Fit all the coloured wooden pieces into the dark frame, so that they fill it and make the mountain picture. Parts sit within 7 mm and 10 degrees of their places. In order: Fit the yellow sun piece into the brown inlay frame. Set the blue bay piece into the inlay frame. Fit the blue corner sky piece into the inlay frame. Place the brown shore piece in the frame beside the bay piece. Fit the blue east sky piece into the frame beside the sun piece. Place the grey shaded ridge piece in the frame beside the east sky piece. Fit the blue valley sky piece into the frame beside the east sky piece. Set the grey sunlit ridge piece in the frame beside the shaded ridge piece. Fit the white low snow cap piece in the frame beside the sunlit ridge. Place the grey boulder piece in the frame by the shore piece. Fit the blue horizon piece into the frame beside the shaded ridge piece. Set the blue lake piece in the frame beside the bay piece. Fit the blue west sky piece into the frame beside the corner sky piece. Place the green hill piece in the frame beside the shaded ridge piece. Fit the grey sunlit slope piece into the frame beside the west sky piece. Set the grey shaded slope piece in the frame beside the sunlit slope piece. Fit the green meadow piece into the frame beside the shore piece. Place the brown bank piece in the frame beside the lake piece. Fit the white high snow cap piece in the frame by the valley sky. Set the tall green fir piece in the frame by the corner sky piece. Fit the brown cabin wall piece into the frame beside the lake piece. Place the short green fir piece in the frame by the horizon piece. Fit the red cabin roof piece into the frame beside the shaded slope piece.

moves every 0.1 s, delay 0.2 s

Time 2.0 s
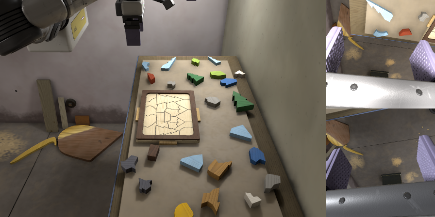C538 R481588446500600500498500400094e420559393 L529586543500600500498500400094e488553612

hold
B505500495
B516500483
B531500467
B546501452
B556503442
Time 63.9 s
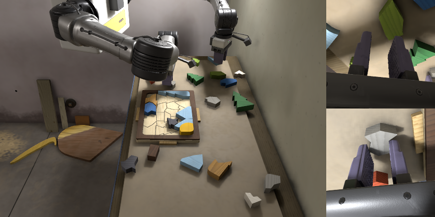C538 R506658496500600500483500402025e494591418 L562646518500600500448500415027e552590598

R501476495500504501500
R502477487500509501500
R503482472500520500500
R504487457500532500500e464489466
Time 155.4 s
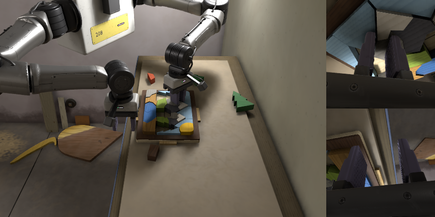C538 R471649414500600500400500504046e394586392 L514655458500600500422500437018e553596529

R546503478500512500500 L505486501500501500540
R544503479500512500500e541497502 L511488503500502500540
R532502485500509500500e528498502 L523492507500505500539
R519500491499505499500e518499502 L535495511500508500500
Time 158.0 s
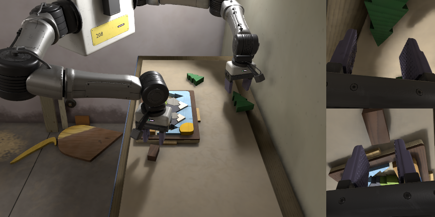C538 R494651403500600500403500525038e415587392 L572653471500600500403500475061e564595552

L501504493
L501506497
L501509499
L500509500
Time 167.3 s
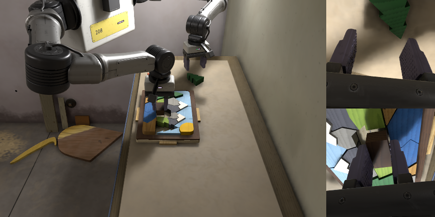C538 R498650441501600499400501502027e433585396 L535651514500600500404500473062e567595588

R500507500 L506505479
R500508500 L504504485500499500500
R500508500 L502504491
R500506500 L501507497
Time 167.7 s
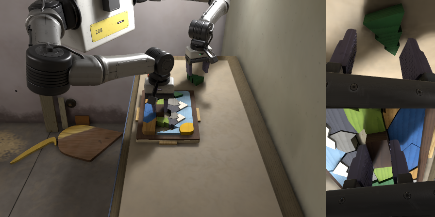C538 R498652441502600498400502502027e433587396 L537654506500600500404500471062e567596581

R500505501 L500510500
R500504500500500501500 L500509500
R500503499501500501500 L500505500
R500501499
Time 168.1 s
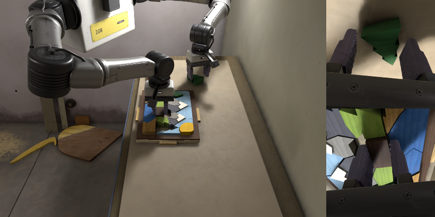C538 R498655441502600498400502502027e433588396 L538656503500600500405500470062e567598579

L500501500
hold
hold
R500500500500500501510 L500499500500500500484
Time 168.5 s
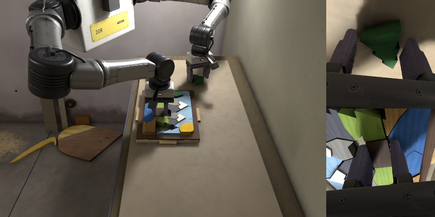C538 R498656441501600499400501502027e433589396 L538658503500600500405500470062e567598578

R500500500500500501505
hold
hold
hold
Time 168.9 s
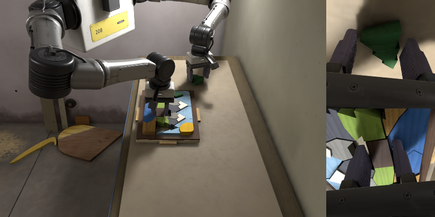C538 R498656441500600499400500502036e434589396 L538658503500600500405500470060e567598578

hold
hold
L500500500500500500493
L500500500500500500504
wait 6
R500496500 L500496500
R500492500 L500491500
R500486500 L500484500
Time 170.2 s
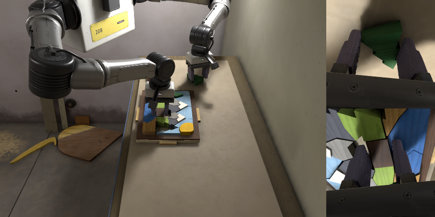C538 R498656441500600499400500502032e434589396 L538658503500600500405500470052e567598578

R500482499 L500478499
R497481496 L498475495500503500500
R493484492 L495476489500509500500
R484488483e474490492 L489481476500520500500
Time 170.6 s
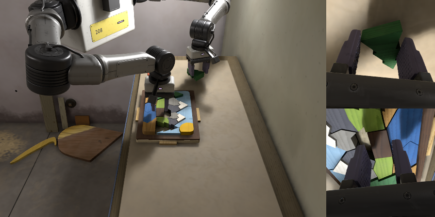C538 R498649441500600499400500502032e433586396 L538650503500600500404500471052e568595579

R474492473e463492491 L483486464500530500500
R466497464500500500500 L477492451500539500500e493491444
R462501460 L473496445500545500500
R461503458 L473498443500548500500
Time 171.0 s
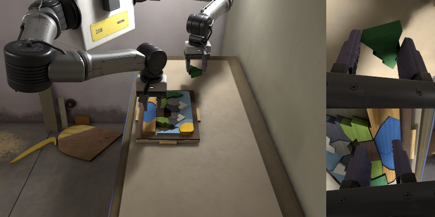C538 R490645433500600499400500502032e423582393 L533643492500600500400500503052e567591569

R461505458 L473500444500548500500
R461506459 L473500444499547500500
R461506459 L473500443499548500500
R465505462 L474500443499548500500
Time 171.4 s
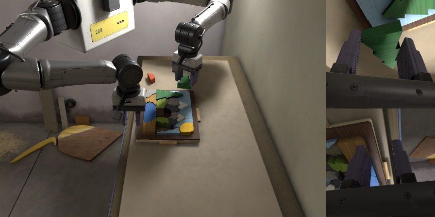C538 R474646416500600500400500502032e400584391 L521642468500600501425500566052e561590543

R470504468500500500500 L474500443499548500500e465498450
R480502479 L474501443499548500500e460499451
R489501488 L475502444499547500500e456502453
R496501495 L477503449499543500500e456503459
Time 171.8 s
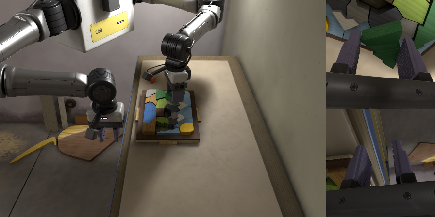C538 R460648401500600500400500502032e381586394 L510642444500600500484500599052e547590521

R499501498e500498501 L481505457499536499500
L487507470499525499500
L493509483499514500500
R500500501 L499510493500506500500
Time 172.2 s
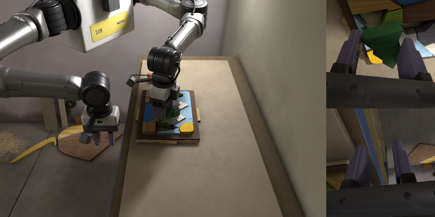C538 R458649399500600500400500502032e378586395 L500644425500600500541500591052e529591503

L501510499
L500507500
L500504500
hold
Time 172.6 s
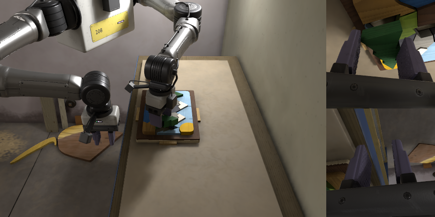C538 R458648399500600500400500502032e378586395 L499648422500600500549500587052e523594499

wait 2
L500501500
L501502500501500499500
L501503500
L500504500
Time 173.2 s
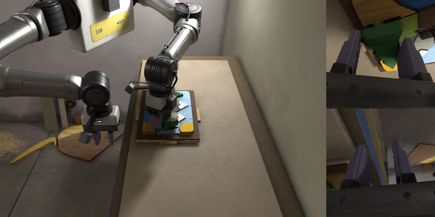C538 R458648399500600500400500502032e378586395 L499649422500600500548500588052e523595499

L500506500
L500508500
L500508500
L500508500
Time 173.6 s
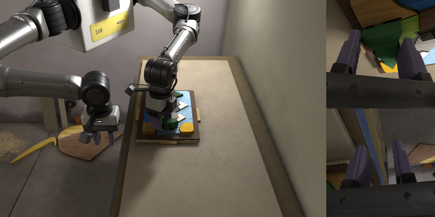C538 R458648399500600500400500502032e378586395 L499650422501600501548499588052e523595499

L500507500
L500505500
L499503500
L498503500499501501500
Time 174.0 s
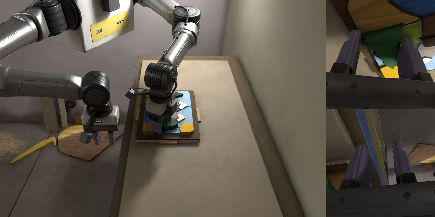C538 R458648399500600500400500502032e378586395 L499654422501600501548499587052e522597499

hold
hold
hold
L500500500500499500510
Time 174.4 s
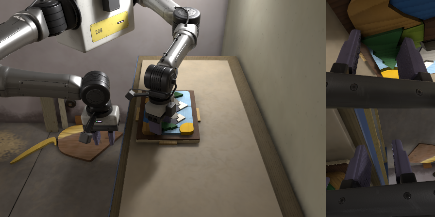C538 R458648399500600500400500502032e378586395 L499655422500600500549500587052e522598499

L500500501500499500505
hold
hold
hold
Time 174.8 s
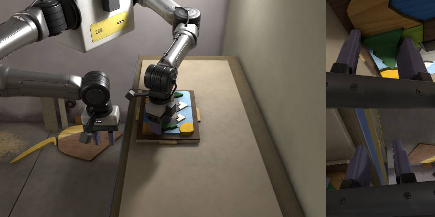C538 R458648399500600500400500502032e378586395 L499655422500600500548500587052e523598499

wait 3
L500497499
L500494499
L500491500
L500488502500500500512
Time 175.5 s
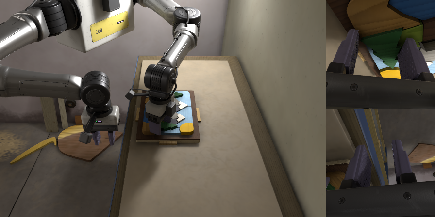C538 R458648399500600500400500502032e378586395 L499654422500600500548500587057e523598499

L500487506500499500500
L499489512500497500500
L497492528500493500500e526491518
L496495544500488500500
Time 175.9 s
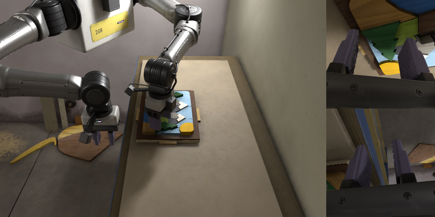C538 R458648399500600500400500502032e378586395 L499650423500600500548500588057e524596500

L495498558500484500500
L493500566500482500500
L492502570501481500500
L492503570501481501500
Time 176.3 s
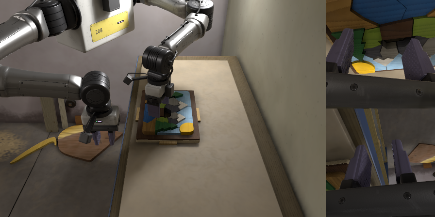C538 R458648399500600500400500502032e378585395 L497647439500600499534501594069e537593510

L492504570501481501500e528502538
L492505570501481500500e524502536
L493506569501481500500e521502535
L493507568501482501500e519507536
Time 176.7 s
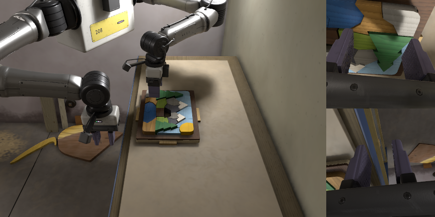C538 R458648399500600500400500502032e378585395 L494648468500600499507501600069e551594526

L493505563501483501500
L494504554501485500500
L495503537501490500500
L497502521501494500500
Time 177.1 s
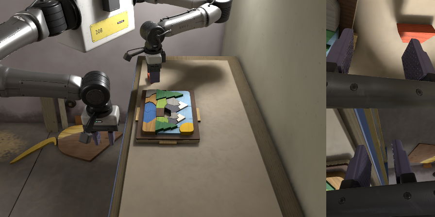C538 R458648399500600500400500502032e378586395 L491650499500600499479501598069e560597543

L499501508
hold
hold
Re500506500 L500503501
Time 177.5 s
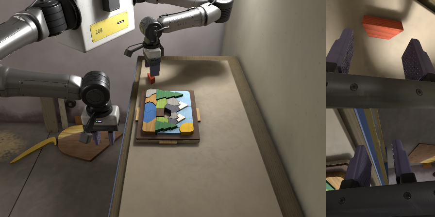C538 R458648399500600500400500502032e378586395 L490651506500600500471500596069e561598546

L500507501
L500508501
L500508501
L500510501
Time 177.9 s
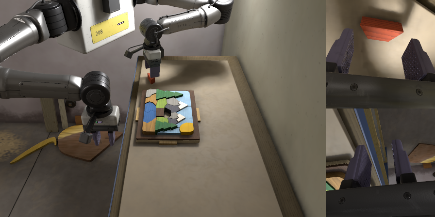C538 R458648399500600500400500502032e378587395 L490653507500600500471500596069e561599546

L500511501
L500508500
L500505500
hold
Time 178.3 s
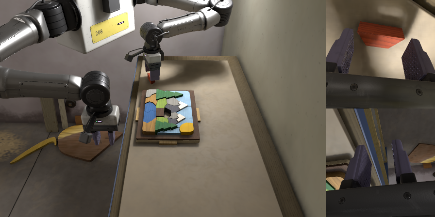C538 R458648399500600500400500502032e378587395 L490657507500600500471500596069e561602546

L500501500
L500500500499500500483
hold
L500500500
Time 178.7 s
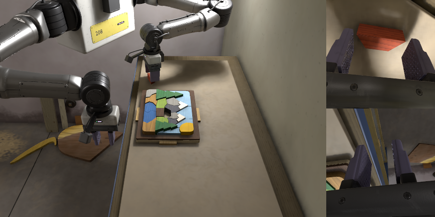C538 R458648399500600500400500502032e378587395 L490658507500600500471500596069e561603547

hold
hold
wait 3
L500496500
L500491500
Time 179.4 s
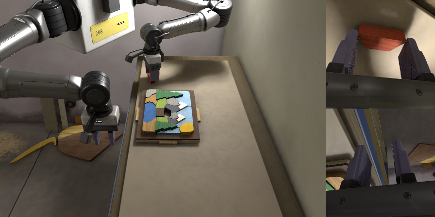C538 R458648399500600500400500502032e378587395 L490658507500600499471501596059e561603547

L500484500
L500478499
L501475495
L503477488501501500500
